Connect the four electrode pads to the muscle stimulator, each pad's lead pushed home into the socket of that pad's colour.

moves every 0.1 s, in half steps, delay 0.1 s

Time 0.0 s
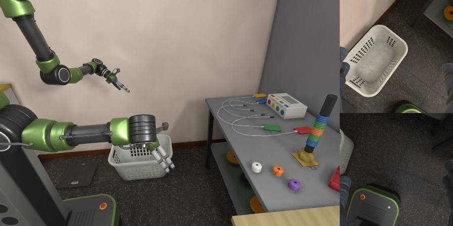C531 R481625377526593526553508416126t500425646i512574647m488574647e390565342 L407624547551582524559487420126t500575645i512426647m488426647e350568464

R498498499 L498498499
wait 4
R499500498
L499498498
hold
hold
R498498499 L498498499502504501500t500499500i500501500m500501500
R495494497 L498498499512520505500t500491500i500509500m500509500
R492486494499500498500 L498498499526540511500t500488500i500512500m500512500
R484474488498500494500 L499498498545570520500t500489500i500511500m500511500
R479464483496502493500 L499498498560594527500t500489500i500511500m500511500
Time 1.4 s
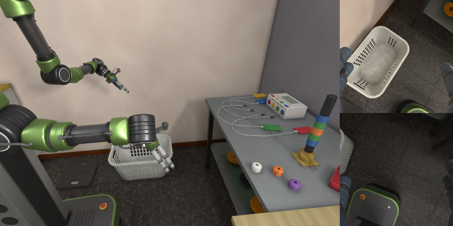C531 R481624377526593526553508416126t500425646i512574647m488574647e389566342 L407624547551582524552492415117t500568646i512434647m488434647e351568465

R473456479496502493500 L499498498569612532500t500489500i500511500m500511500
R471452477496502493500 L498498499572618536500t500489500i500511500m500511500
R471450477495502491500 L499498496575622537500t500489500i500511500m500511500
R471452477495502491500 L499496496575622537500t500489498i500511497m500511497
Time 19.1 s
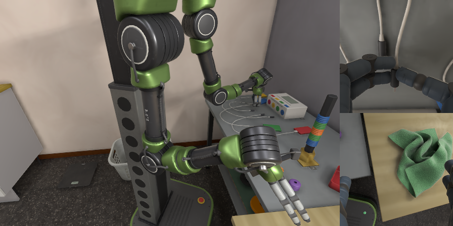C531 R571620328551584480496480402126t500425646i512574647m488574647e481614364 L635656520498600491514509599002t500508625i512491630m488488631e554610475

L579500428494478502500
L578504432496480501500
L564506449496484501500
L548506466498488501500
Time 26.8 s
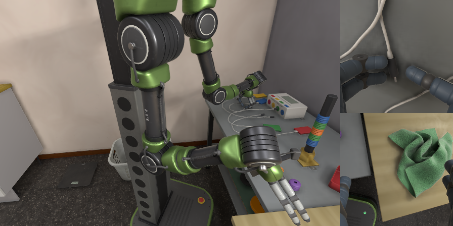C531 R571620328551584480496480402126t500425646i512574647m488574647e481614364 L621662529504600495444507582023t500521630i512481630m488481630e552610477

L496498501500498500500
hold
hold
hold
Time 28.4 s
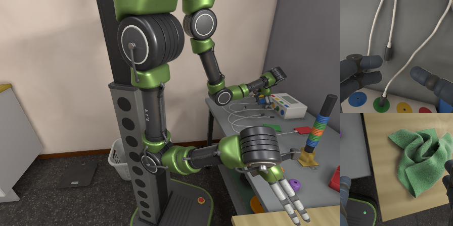C531 R571620328551584480496480402126t500425646i512574647m488574647e481614364 L639649504501600494478506597034t500526630i512475630m488475630e559608472

L555532430500538500500
L537530456498528499500
L519522478
L508510492499508498500
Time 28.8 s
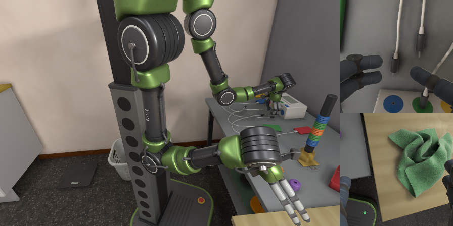C531 R571620328551584481496480402126t500425646i512574647m488574647e481614364 L648654493500600494498506600034t500526630i512475630m488475630e563607468

hold
hold
hold
L498510499t500496500i500504500m500504500
L498520501t500495500i500505500m500505500
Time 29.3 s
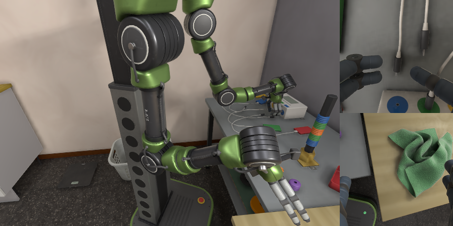C531 R571620328551584480496480402126t500425646i512574647m488574647e481614364 L649655493500600494500506600034t500526630i512475630m488475630e563607468

L498530501500502500500t500495500
L498532501t500496500i500505500m500505500
L498530499t500495498i500503499m500503499
L498526499t500498500i500502500m500502500
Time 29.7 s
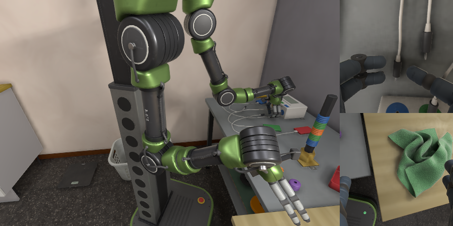C531 R571620328551584480496480402126t500425646i512574647m488574647e481614364 L649659493500600494501506600024t500521630i512480630m488480630e563607468

L498524499t500495498i500503499m500503499
L498522501t500501501i500500501m500501501
L498516501
Li500499501
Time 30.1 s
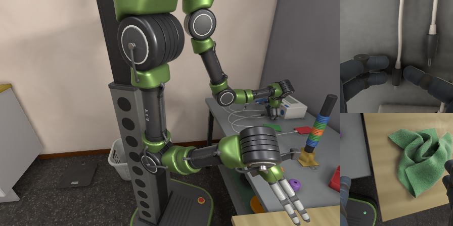C531 R571620328551584481496480402126t500425646i512574647m488574647e481614364 L649663493500600494501506600017t500516628i512483630m488483630e563607468

Lt500504502
L498510499498500501500t500498502i500505500m500505500
hold
L498508499i500505500m500505500
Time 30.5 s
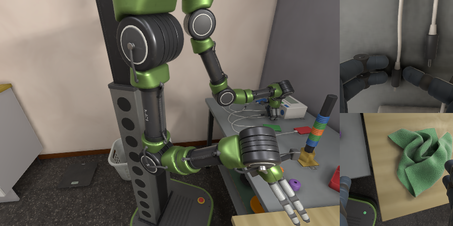C531 R571620328551584481496480402126t500425646i512574647m488574647e481614364 L649664493500600495501505600016t500516627i512482631m488483631e563607468

Lt500498503i500505500m500505500
Lt500498502i500505500m500505500
Lt500498502i500505500m500505500
Lt500502502i500501500m500501500
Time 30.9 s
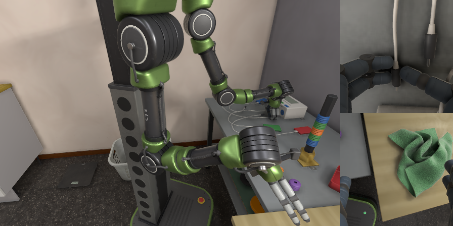C531 R571620328551584481496480402126t500425646i512574647m488574647e481614364 L649664493500600494501506600007t500513628i512488631m488488631e563607468

Lt500495498i500506497m500506497
Lt500488493i500511493m500511493
Lt500483488i500515490m500515490
Lt500484489i500514491
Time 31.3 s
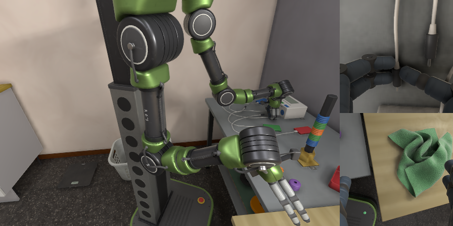C531 R571620328551584481496480402126t500425646i512574647m488574647e481614364 L649664493500600494501506600004t500512627i512491630m488490631e563607468

Lt500485490i500513492
Lt500486491m500514492
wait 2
L498492499
L497476503
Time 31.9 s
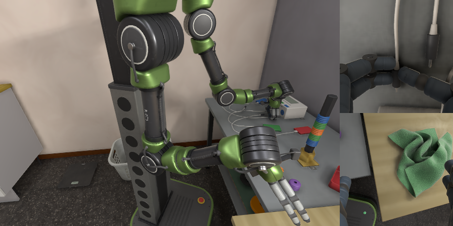C531 R571620328551584481496480402126t500425646i512574647m488574647e481614364 L649664493500600494501506600003t500510625i512491630m488490630e563607468

L500446521
L502420543498498501500
L506422573496498501500
L509442599494496502500
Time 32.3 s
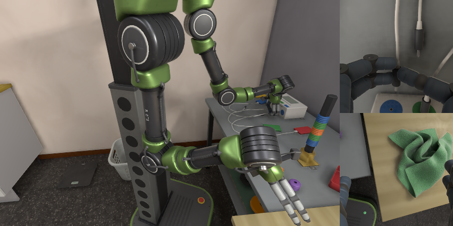C531 R571620328551584481496480402126t500425646i512574647m488574647e481614364 L649656496500600493501507600001t500510625i512492630m488490630e563607469

L516478614492496502500
L520510615493494504500
L519528588492496502500
L514532556
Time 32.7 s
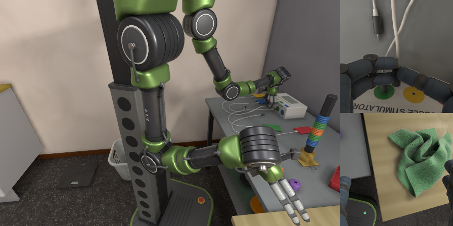C531 R571620328551584481496480402126t500425646i512574647m488574647e481614364 L652653513498599489498511599001t500510625i512492630m488490630e570603476

L507524525498498501500
L503512510
hold
hold
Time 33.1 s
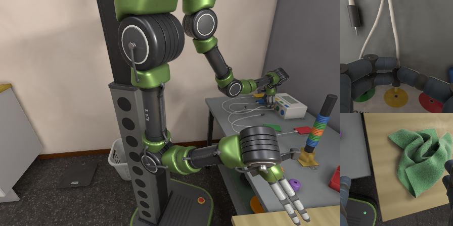C531 R571620328551584480496480402126t500425646i512574647m488574647e481614364 L653657518498599487497513599001t500510625i512492630m488491630e573600480

hold
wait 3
L504494499500500506500
L508494500499500513500
L513492501499500513500
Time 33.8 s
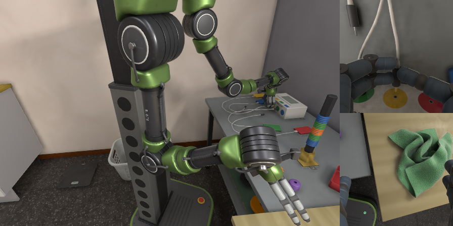C531 R571620328551584480496480402126t500425646i512574647m488574647e481614364 L654657519497599487497513599001t500510625i512492630m488490630e574600480

L515496500
L516496499499500504500
L518496499
L523494500
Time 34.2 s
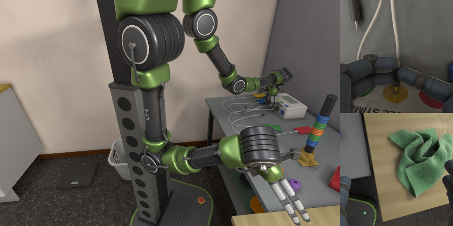C531 R571620328551584480496480402126t500425646i512574647m488574647e481614364 L656657519491599487496513599001t500510625i512492630m488490630e579596481

L525496501
L530496502
L534494503
L536494502501500496500
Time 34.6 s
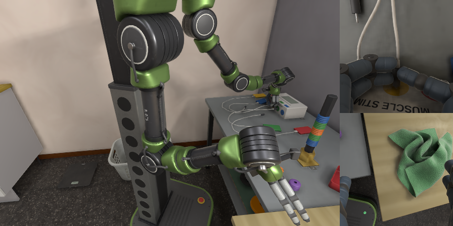C531 R571620328551584481496480402126t500425646i512574647m488574647e481614364 L659656519491599487496513599001t500510625i512492630m488490630e583593482

L536494502502500491500
L536494502501500489500
L532496503501500489500
L517496501
